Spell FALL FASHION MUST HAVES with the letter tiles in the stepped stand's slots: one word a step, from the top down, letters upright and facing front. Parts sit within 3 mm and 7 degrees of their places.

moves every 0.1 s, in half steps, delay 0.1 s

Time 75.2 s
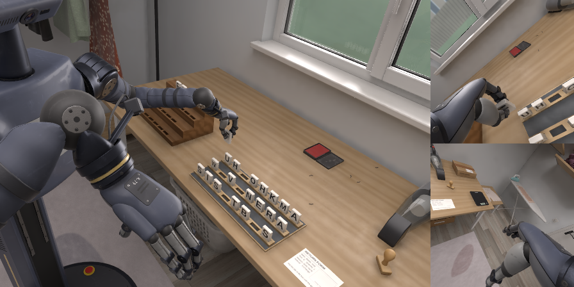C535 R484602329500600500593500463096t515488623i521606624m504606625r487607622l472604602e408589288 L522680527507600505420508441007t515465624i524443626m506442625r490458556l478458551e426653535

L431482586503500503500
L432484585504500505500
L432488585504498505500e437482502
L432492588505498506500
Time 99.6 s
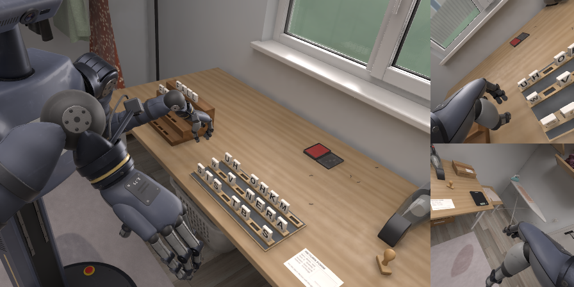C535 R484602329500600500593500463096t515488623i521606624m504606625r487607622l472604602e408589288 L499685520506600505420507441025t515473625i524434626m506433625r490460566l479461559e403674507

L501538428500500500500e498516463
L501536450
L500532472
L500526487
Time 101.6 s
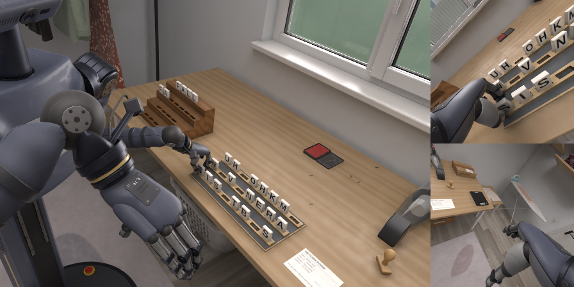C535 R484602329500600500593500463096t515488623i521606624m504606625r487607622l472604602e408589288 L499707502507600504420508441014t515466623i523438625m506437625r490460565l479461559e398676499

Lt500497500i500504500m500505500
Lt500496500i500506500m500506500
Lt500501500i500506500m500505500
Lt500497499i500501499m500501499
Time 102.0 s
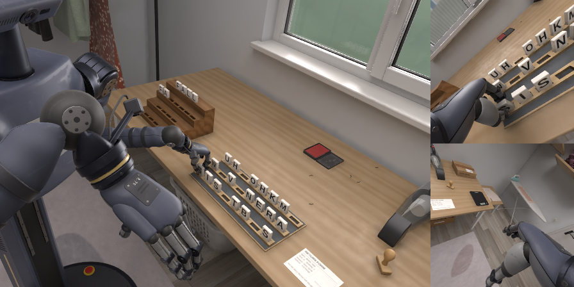C535 R484602329500600500593500463096t515488623i521606624m504606625r487607622l472604602e408589288 L499707502507600504420508441009t515466625i524442626m506442626r490460566l479461560e398676499

Lt501490497i499502498m500502498r500499498l500500498
Lt502484495i499504497m500503497r500500497l501500497
Li499506498m500505497r500500497
L500498500t501487496i499507498m500507497r500500497l501499497
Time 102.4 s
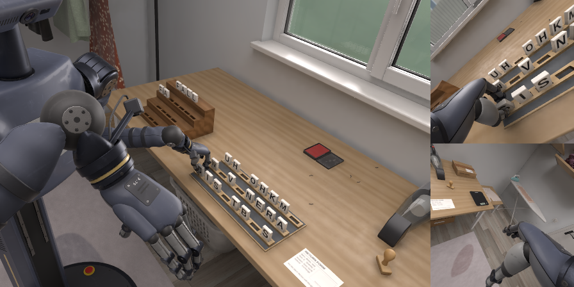C535 R484602329500600500593500463096t515488623i521606624m504606625r487607622l472604602e408589288 L499707502507600504420508441008t515464624i524442625m506441625r490460564l479461557e398676499

L500492500r500500497
L500488500r500500497l500500498
L500486500r500500497l500500498
L500482500
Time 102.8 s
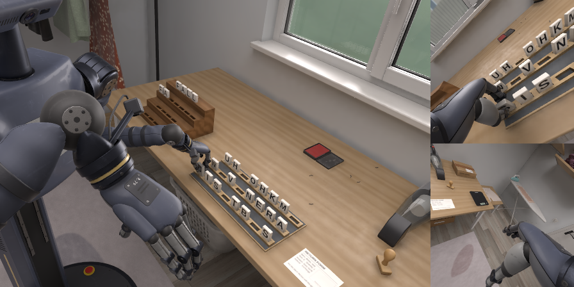C535 R484602329500600500593500463096t515488623i521606624m504606625r487607622l472604602e408589288 L499705502507600504420508441007t515464624i524442625m507442625r490460560l479460555e398676500

L500474500r500499497l500499498
L500456500
L500442503
L501434520r499499499l500499499
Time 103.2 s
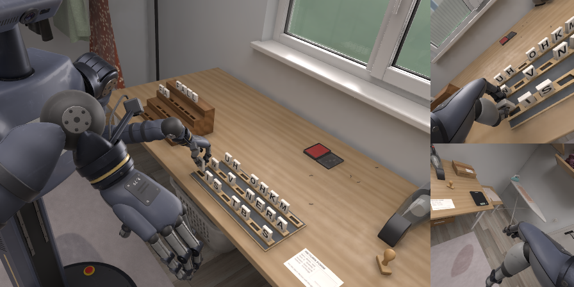C535 R484602329500600500593500463096t515488623i521606624m504606625r487607622l472604602e408589288 L499697502507600504420508441007t515464624i524442625m507442625r491459557l479459552e400676501

L501434543e531488542
L503446572e521480552
L504460594r500499499l500500499
L504470604501500502500
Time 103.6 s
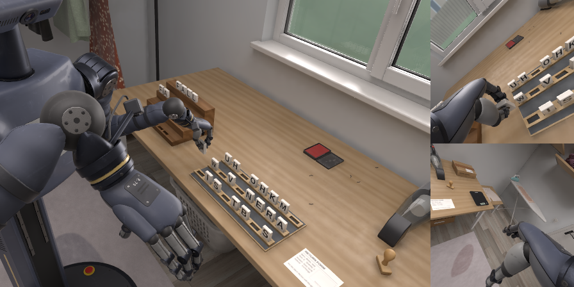C535 R484602329500600500593500463096t515488623i521606624m504606625r487607622l472604602e408589288 L500684514507600504420508441007t515464624i524442625m507442625r490458557l478458552e404674508

L504474604
L503476606503500503500
L498478607505500503500
L488482604505498503500
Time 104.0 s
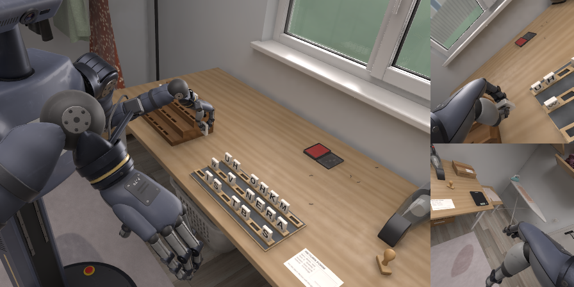C535 R484602329500600500593500463096t515488623i521606624m504606625r487607622l472604602e408589288 L501678537505600505420507441007t515464624i524442625m507442625r490458556l478458551e406669517

L476486604504498505500
L463488601505500506500e481468531
L455492597508500507500e474468526
L447496594508500507500
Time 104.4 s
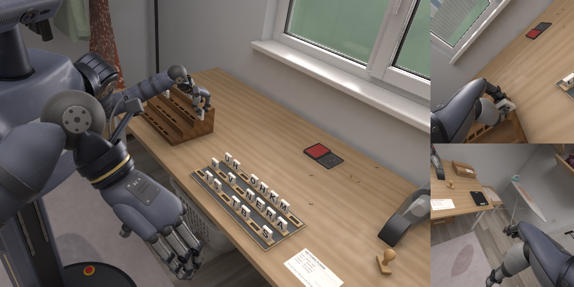C535 R484602329500600500593500463096t515488623i521606624m504606625r487607622l472604602e408589288 L495675559500600509420505441007t515464624i524442625m507442625r490458556l478458551e404663524

L442500590505500506500
L436502587505500506500
L435502585505498506500
L435502585505498506500
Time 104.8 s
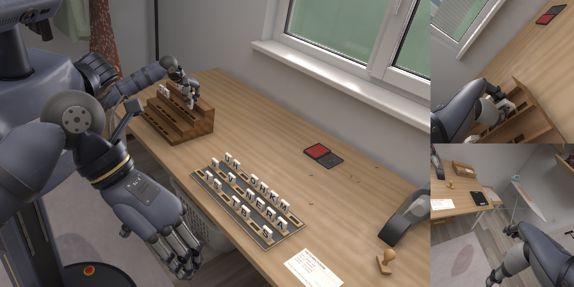C535 R484602329500600500593500463096t515488623i521606624m504606625r487607622l472604602e408589288 L482674579496599512419504441007t515464624i524442625m507442625r490458556l478458551e398658527

L436502587505500506500
L436502587505500503500
L437502584505500503500
L443506573
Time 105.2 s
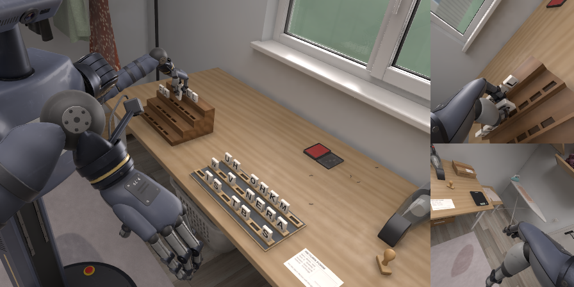C535 R484602329500600500593500463096t515488623i521606624m504606625r487607622l472604602e408589288 L468674598492599515419503441007t515464624i524442625m507442625r490458556l478458551e394653529

L454512557
L470518537
L485522520501500502500t502487496m499506498r500499500
L495520509
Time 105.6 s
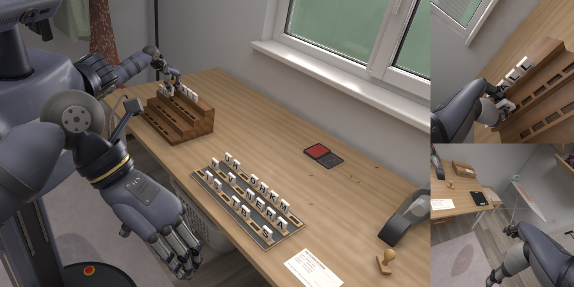C535 R484602329500600500593500463096t515488623i521606624m504606625r487607622l472604602e408589288 L460677609491598516419503441007t515464624i524442625m507442625r490458556l478458551e393650531

L500516503
hold
L499504498
hold
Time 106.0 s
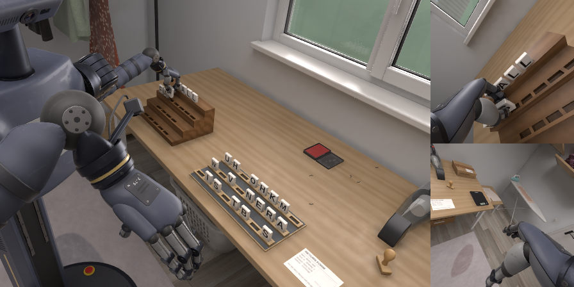C535 R484602329500600500593500463096t515488623i521606624m504606625r487607622l472604602e408589288 L459679610491598517419502441007t515464624i524442625m506442625r490457556l478458551e393651531

hold
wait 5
L503514503
L505526506503498500500
L507526505
